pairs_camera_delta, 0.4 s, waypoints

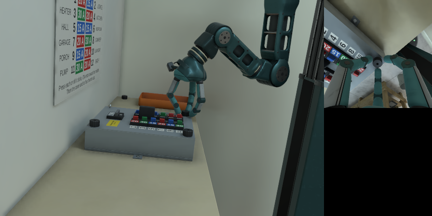R 74 6 980, -10 97 22, 98 5 21, 33, tips 0 -24 152, 22 12 153, -21 12 152. Base. Camera 300, 10 -97 -23

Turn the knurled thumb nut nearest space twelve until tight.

position x=-1 y=+1 z=-2 rotation rx=-0.1 ry=+0.2 rz=+0.1 grip=-1 thumb thumb_x=+0 thumb_y=+0 thumb_z=+0 index index_x=+0 index_y=+0 index_z=+0 middle middle_x=+0 middle_y=+0 middle_z=+0 | base forward=+0 left=+0 turn_left=+0.0
